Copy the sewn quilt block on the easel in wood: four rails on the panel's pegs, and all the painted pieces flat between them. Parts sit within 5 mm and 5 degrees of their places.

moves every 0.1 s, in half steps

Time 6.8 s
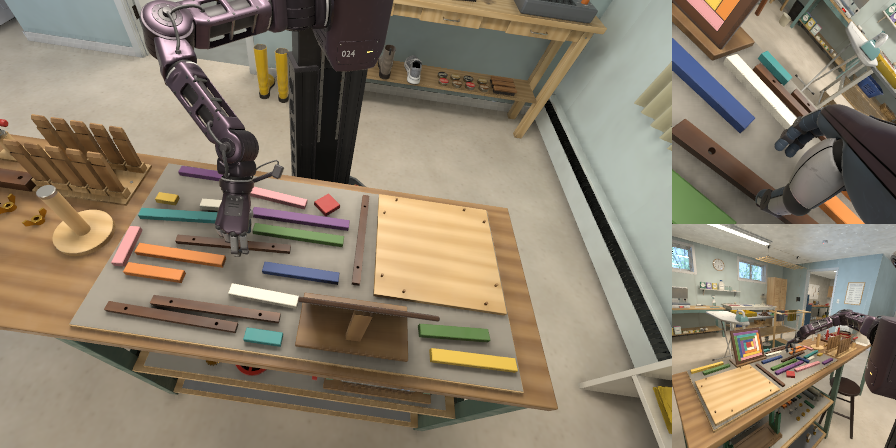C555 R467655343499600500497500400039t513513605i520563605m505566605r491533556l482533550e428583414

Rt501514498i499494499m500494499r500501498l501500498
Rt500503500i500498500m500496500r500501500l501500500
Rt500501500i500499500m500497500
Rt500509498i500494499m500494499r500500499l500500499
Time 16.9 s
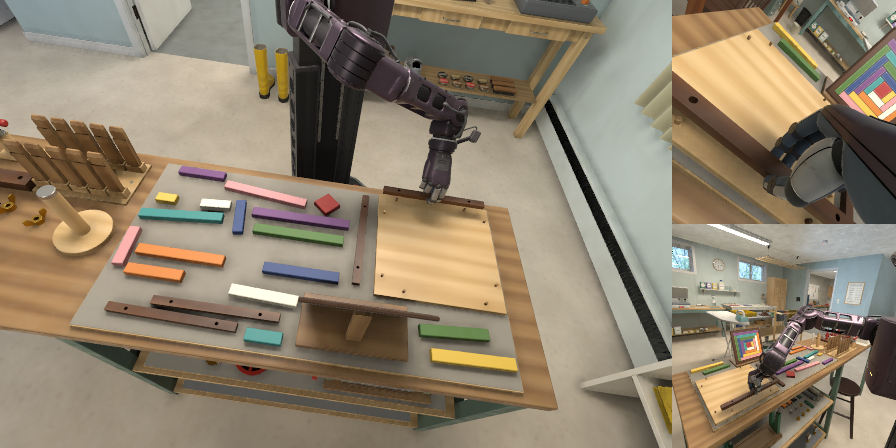C555 R577653383499600500490500401013t513525604i520551605m505551605r492535547l481535543e518579398

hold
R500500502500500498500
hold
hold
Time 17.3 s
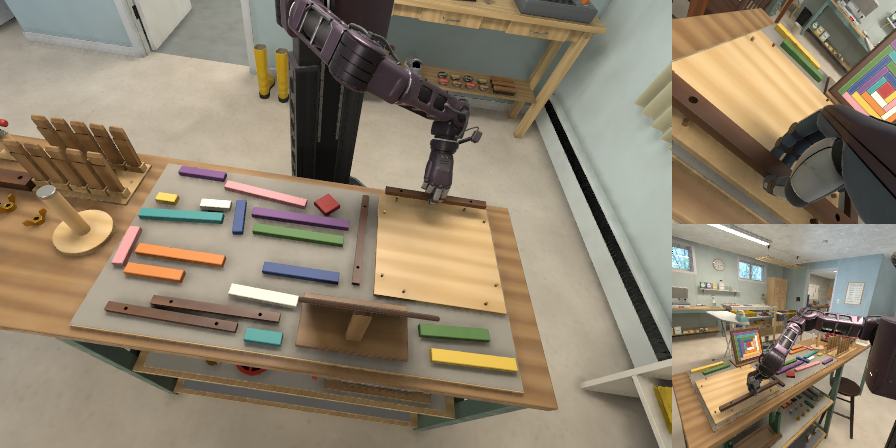C555 R578653383500600500490500401013t513525604i520551605m505551605r492535547l481535543e519580399

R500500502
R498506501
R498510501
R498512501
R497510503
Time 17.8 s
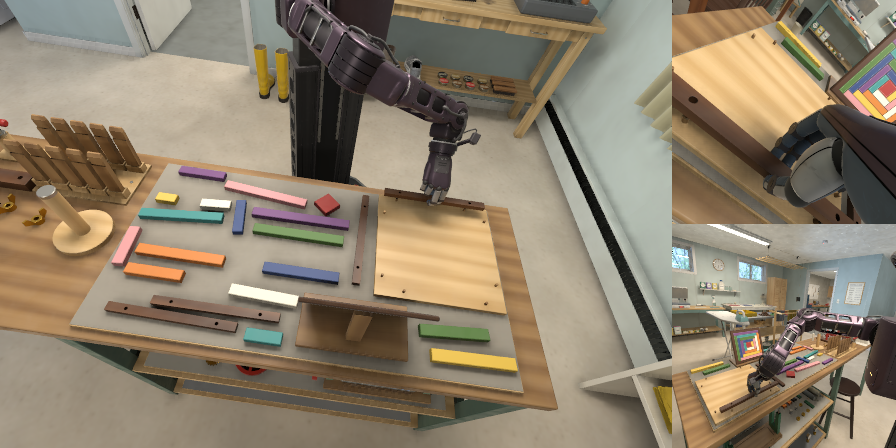C555 R577655383500600500490500401013t513525604i520551605m505551605r492535547l481535543e519582399

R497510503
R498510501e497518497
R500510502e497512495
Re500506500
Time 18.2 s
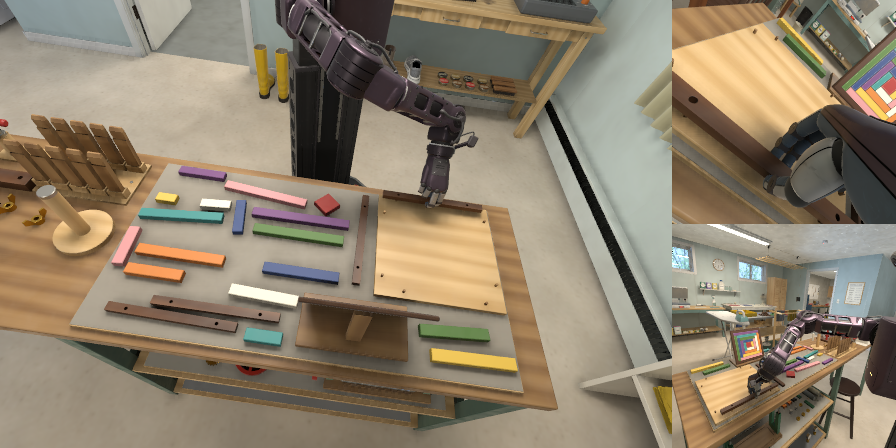C555 R577657383500600500490500401013t513525604i520551605m505551605r492535547l481535543e518584398

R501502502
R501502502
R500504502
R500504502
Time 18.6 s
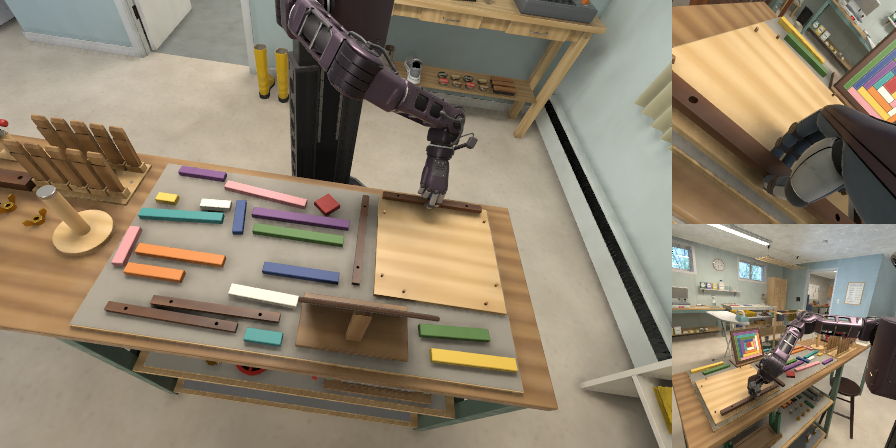C555 R577658383500600500490500400013t513525604i520551605m505551605r492535547l481535543e519584399

R500504502
R500508502
R500508500
R500506500
